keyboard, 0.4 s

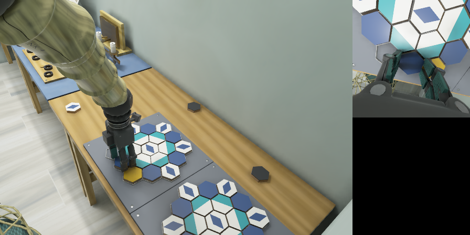R -135 643 557, 0 100 -1, 61 -1 -79, 55. Base. Camera 1488, 4 64 77, 100 -6 0

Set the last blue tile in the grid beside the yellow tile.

> f4 z15
